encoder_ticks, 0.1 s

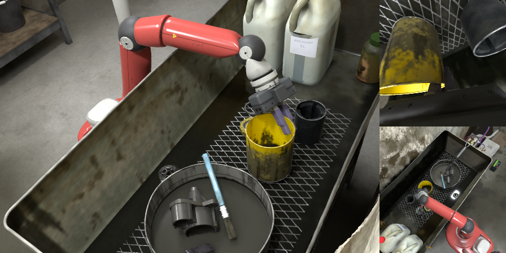R joints 13 8 21 87 -27 50 39, 629 -13 134, 62 -24 -75, 37 93 1, 9. Torso joints 185. Camera 861 -663 852, -46 53 -71, 82 55 -12
2200,2134,2287,3043,1737,2621,2497,9,185

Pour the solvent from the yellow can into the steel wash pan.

2197,2134,2288,3024,1737,2638,2489,0,185
